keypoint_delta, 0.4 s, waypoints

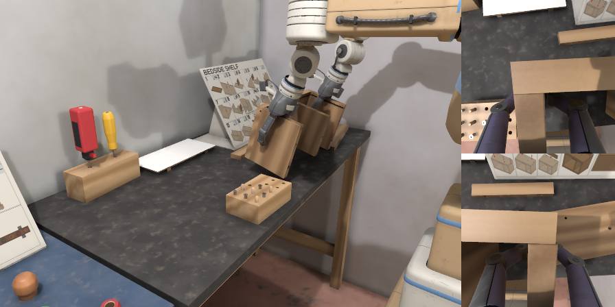R 273 310 1146, -32 91 26, 62 0 78, 8, tips 0 -14 144, 0 11 145. L 98 311 923, -33 91 25, 62 1 78, 8, tips 0 11 145, 0 -14 146. Base. Camera 430, 0 36 93, 100 0 0

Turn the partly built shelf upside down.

R519504485454457545444457531t500537475i500450457 L519504486446459534456459547t500463473i500553454 B500500500
